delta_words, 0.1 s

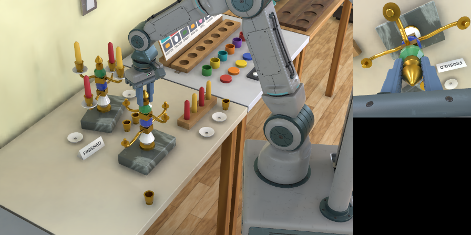R -104 927 1326, -2 100 1, -76 -1 -64, 26. Base. Camera 1153, 0 60 80, 100 1 0

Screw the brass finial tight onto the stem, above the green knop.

R near 1 tipnear 1 cw 27 close 8 B500500500
